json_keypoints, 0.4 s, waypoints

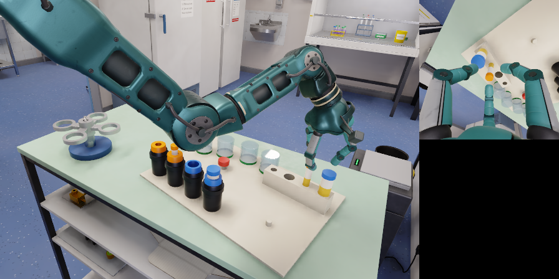R 524 -353 165, 13 -3 -99, -18 98 -6, 48, tips 0 -32 152, 29 17 152, -28 16 152. Base. Camera -122 -372 528, 78 39 -48, 46 -89 3
{"arm": {"points": [508.6, -348.7, 284.2, 530.1, -386.1, 167.2, 517.6, -319.0, 163.4], "thumb": [0.0, -32.1, 152.1], "index": [28.7, 16.6, 152.3], "middle": [-27.9, 16.1, 152.4]}, "base": [0.0, 0.0, 0.000]}

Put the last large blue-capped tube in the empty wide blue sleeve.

{"arm": {"points": [523.3, -372.9, 273.4, 541.6, -413.6, 156.9, 535.3, -345.7, 152.3], "thumb": [0.0, -31.9, 152.1], "index": [29.0, 17.1, 152.5], "middle": [-28.5, 16.2, 152.3]}, "base": [-0.2, 0.0, 0.000]}
